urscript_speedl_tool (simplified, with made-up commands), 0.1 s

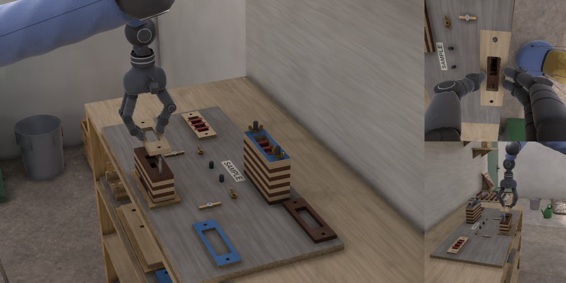R -188 823 1636, 0 100 1, -94 0 -35, 33, tips 0 -31 177, 15 25 178, -15 25 178. Base. Camera 1025, -1 47 88, 100 3 0

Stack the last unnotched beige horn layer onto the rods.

speedl(in_tool([0.004, 0.005, 0.020, 0.00, 0.00, 0.00]), a=5)
rq_move(224)
set_thumb([0.000, 0.000, 0.000])
set_index([0.000, 0.000, 0.000])
set_middle([0.000, 0.000, 0.000])
set_base([0.000, 0.000, 0.00])
